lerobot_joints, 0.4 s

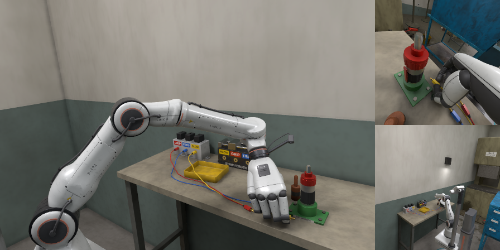R joints 35 36 75 -68 97 106, 501 -497 860, 11 -23 -97, -90 -43 0, 0, tips 24 49 155, 26 79 158, 9 62 105, -14 57 94, -30 56 84. Torso joints 365. Base. Camera -213 -705 1355, 77 59 -24, 59 -80 -8
{"j1.pos": 34.7, "j2.pos": 36.1, "j3.pos": 74.8, "j4.pos": -68.4, "j5.pos": 97.0, "j6.pos": 106.0, "grip.pos": 0, "thumb_x.pos": 24.4, "thumb_y.pos": 48.6, "thumb_z.pos": 155.1, "index_x.pos": 26.3, "index_y.pos": 78.9, "index_z.pos": 157.8, "middle_x.pos": 8.8, "middle_y.pos": 61.8, "middle_z.pos": 104.9, "ring_x.pos": -13.8, "ring_y.pos": 57.0, "ring_z.pos": 93.6, "little_x.pos": -29.8, "little_y.pos": 55.8, "little_z.pos": 84.5, "t1.pos": 365.0, "forward.pos": 0.0, "left.pos": 0.0, "turn_left.pos": 0.0}

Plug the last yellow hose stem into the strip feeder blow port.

{"j1.pos": 32.9, "j2.pos": 33.3, "j3.pos": 76.0, "j4.pos": -68.0, "j5.pos": 97.1, "j6.pos": 103.7, "grip.pos": 0, "thumb_x.pos": 24.6, "thumb_y.pos": 53.8, "thumb_z.pos": 152.5, "index_x.pos": 26.4, "index_y.pos": 74.5, "index_z.pos": 154.9, "middle_x.pos": 8.9, "middle_y.pos": 61.9, "middle_z.pos": 100.1, "ring_x.pos": -13.7, "ring_y.pos": 58.0, "ring_z.pos": 88.8, "little_x.pos": -29.9, "little_y.pos": 55.8, "little_z.pos": 81.0, "t1.pos": 365.0, "forward.pos": 0.0, "left.pos": 0.0, "turn_left.pos": 0.0}
